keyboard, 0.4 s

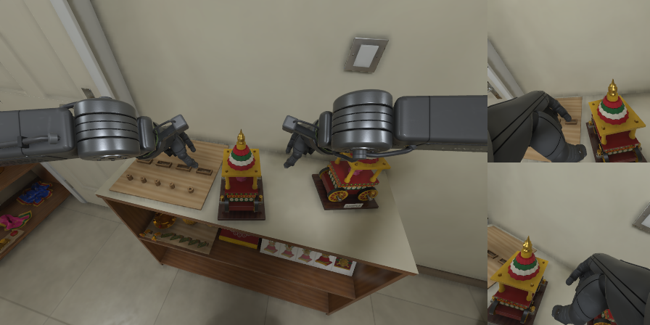R 101 307 325, -33 94 7, 21 -1 98, 22, tips 13 15 104, 12 63 105, 5 37 62, -8 34 56, -17 32 50. L -115 307 326, 42 90 12, 26 0 -97, 26, tips 13 -13 104, 13 -65 105, 6 -37 62, -8 -34 55, -18 -33 50. Base. Head 0 45. Camera 607, 0 71 70, 100 0 0

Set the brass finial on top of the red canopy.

esc
